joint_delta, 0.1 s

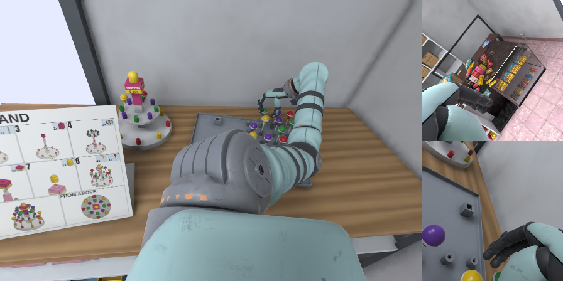R joints -39 37 103 67 106 -115 -19, -148 -737 118, 0 0 -100, 81 -59 0, 33, tips 12 16 105, 20 62 106, 5 62 106. L joints 106 93 -55 112 135 -113 84, 414 292 457, 1 0 -100, -100 0 -1, 81, tips 13 10 103, 18 -89 104, 3 -90 105. Torso joints 281. Base. Head -85 44. Camera 42 -83 563, 1 -72 -69, -99 -9 9

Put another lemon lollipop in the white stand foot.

R500500500499499500498501t500500500m500500500 B500500500
